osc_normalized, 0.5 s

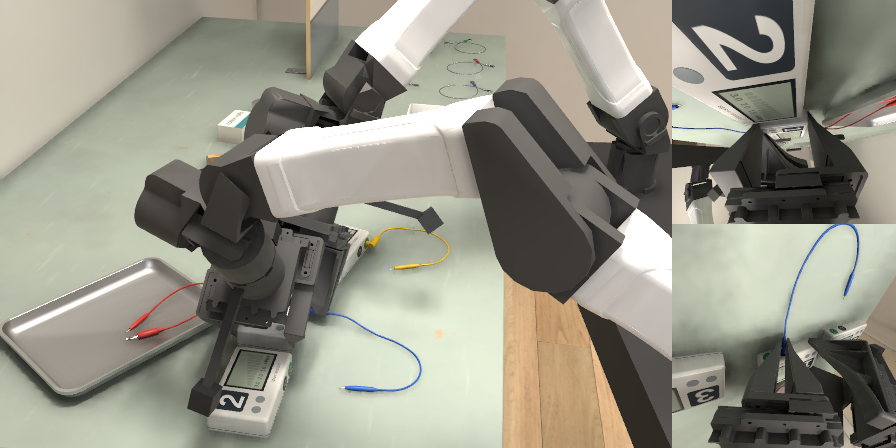R 462 -56 20, 26 45 -86, 16 86 49, 6. L 523 -4 17, -10 -63 -77, 98 -19 4, 60. Camera 430 650 542, 2 -86 -51, -100 -3 1

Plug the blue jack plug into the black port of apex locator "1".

[0.005, 0.016, 0.014, 0.018, -0.006, 0.006, 0.43, 0.003, 0.000, -0.008, 0.000, 0.000, 0.000, -1.00]
